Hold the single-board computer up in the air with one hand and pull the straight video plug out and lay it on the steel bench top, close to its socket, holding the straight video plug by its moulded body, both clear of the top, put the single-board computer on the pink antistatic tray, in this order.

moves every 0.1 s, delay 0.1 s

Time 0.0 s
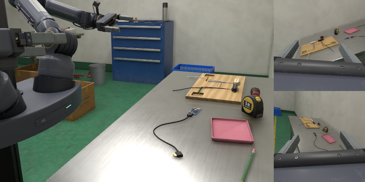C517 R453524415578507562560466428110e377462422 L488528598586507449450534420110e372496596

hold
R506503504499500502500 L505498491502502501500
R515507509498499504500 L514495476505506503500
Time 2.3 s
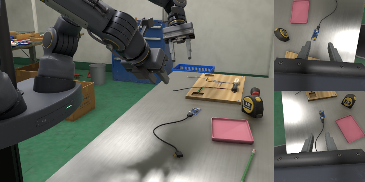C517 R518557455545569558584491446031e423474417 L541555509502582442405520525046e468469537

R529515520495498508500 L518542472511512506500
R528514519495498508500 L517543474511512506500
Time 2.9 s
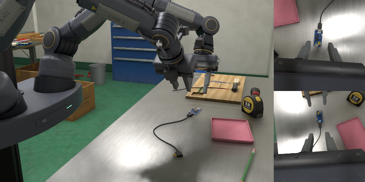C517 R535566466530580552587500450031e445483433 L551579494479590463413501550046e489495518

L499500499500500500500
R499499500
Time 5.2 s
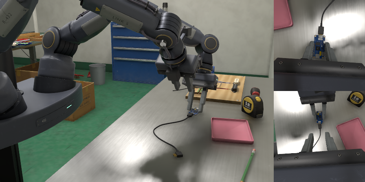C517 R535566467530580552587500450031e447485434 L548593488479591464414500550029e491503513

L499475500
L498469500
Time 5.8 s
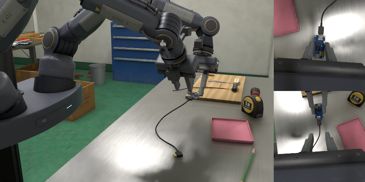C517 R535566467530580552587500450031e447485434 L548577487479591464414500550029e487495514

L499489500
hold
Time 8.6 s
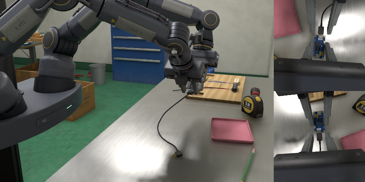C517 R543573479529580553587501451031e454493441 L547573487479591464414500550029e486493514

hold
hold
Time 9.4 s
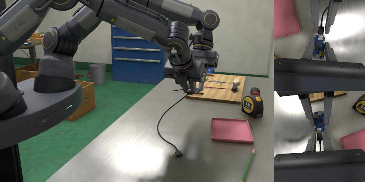C517 R542572479529580553587501451014e454492441 L547573487479591464414500550029e486493514

R498500499
R497500497
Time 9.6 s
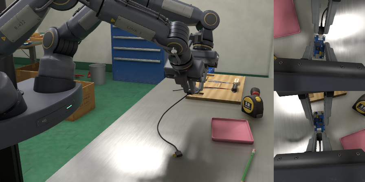C517 R542572479529580553587501451014e454492441 L547573487479591464414500550029e486493514

R495500494
R494499492
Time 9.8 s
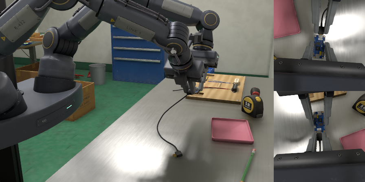C517 R542572479529580553587501451014e454492441 L547573487478591463414500551029e486493514

R494500491
R493500489
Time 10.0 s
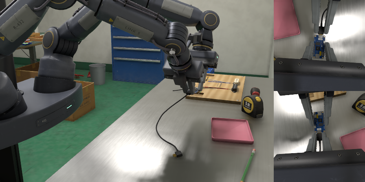C517 R541572478529579553587501451014e453492440 L547573486478590463414500551029e486493514

R492500487
R492500486
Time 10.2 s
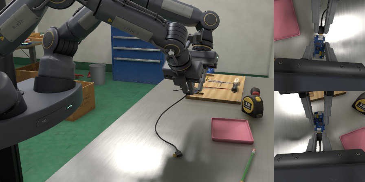C517 R541572477530579554587501451014e453491439 L546573485477590462414500551029e486493514

R494498491
L499499500
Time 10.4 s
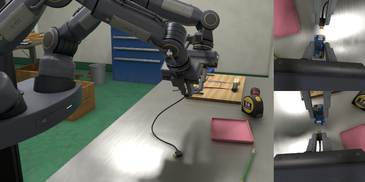C517 R539572474529580553587501451014e452490438 L547573487479591464414500550029e486493514

hold
hold
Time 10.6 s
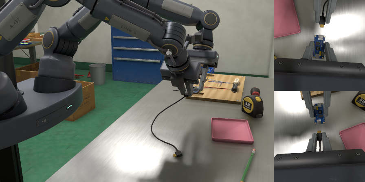C517 R539572474529580553587501451014e452490437 L548573487479591464414500550029e486493514

R505509497500498499500
R511519495499497499500
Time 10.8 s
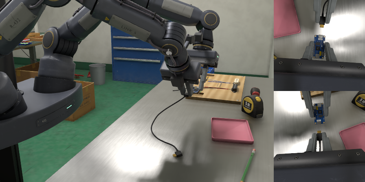C517 R539572474529580553587501451014e452490437 L547573487479591464414500550029e486493514

R516528492499496500500
R516530493500495500500
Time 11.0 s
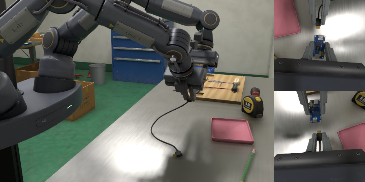C517 R542578472527580553589500453014e454494437 L547573487479591464414500550029e486493514

R513531494500496499500
R508526497500498499500
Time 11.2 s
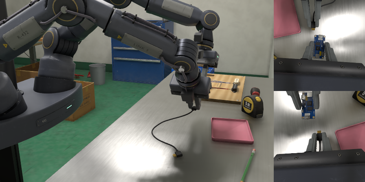C517 R546584471525580554590501457014e459501437 L548573487479591464414500550029e486493514

R503520499
R500513500
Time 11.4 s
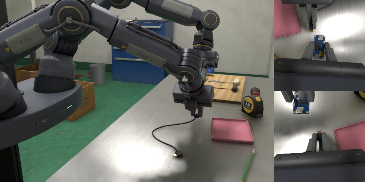C517 R547590470525580554591500458014e461507436 L547573487479591464414500550029e486493514

R499506500
hold
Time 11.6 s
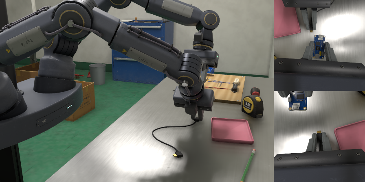C517 R547592470525580554591500458014e462509436 L547573487479591464414500550029e486493514

hold
R499500499500500500512
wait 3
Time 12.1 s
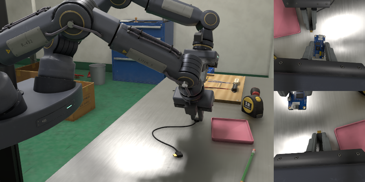C517 R547592470525580555591500458014e462509436 L547573487479591464414500550029e486493514

R499500500
hold
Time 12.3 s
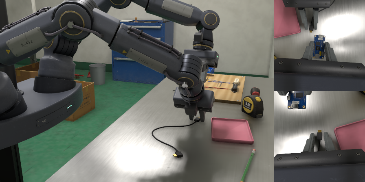C517 R547593470525580554591500458026e462509436 L548573487479591464414500550029e486493514

R497495498500500500504
R495488493
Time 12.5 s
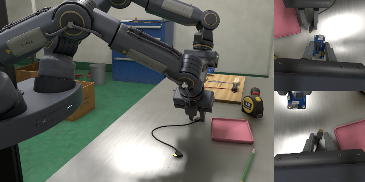C517 R547593470525580554591500458026e462509436 L547573487479591464414500550029e486493514

R493480487
R491474482
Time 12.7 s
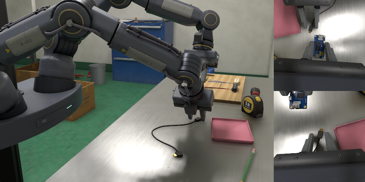C517 R546591469525580554591501458030e462508435 L548573487479591464414500550029e486493514

R488471477 L502499495500498500500
R486470472 L507500486500494500500
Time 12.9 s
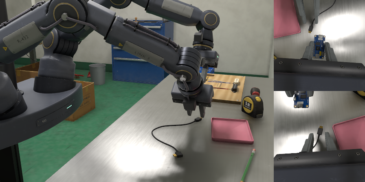C517 R545586465525580554591500458030e459504433 L547573487479591464414500550029e486493514

R483472469 L513500476500489500500
R482475466 L518501467500485500500
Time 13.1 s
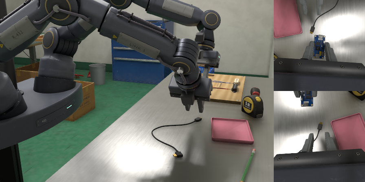C517 R542580460525580554591500458030e456499430 L549573484480591463412500547029e486495513

R482479466 L522502461500483499500
R483482468 L524505458500481499500
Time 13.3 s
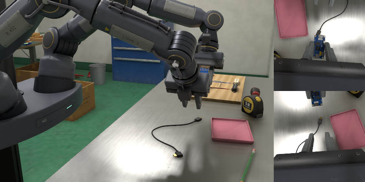C517 R539574453525580554591500458030e452495427 L553573478483591461407499538029e487498511

R485486474 L524510460500481499500
R488488479 L524516461499481499500
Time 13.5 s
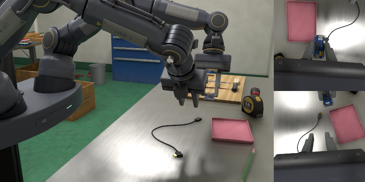C517 R535571446525580554591500458030e449492423 L557574469489591460403499526029e489503508

R492492487 L520520467499485499500
L515520475499489500500
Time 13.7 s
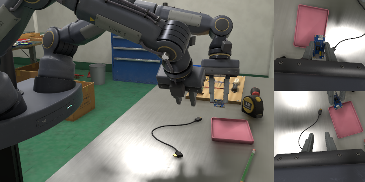C517 R533568441525580554591500458030e446490421 L563578461495591459401500512029e491510506

R498498499 L509516485499492500500
L504507494
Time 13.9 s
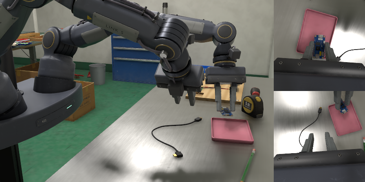C517 R532567440525580554591500458030e445490420 L566582455498591459400499504029e493518504

L500500499500499499500
hold
